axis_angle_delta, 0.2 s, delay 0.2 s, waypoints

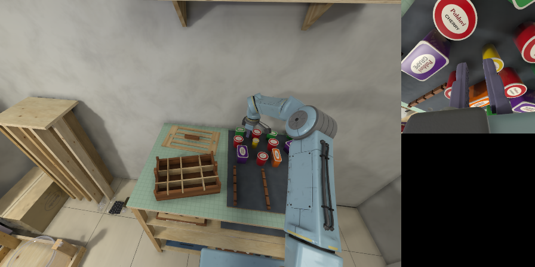R 717 34 116, 0 0 -100, 90 -43 0, 18. Camera 22 196 739, 73 10 -68, 13 -99 0

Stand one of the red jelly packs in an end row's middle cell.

position: 4.9 -7.2 0.1; rotation: 0.02 -0.01 1.00 9.4
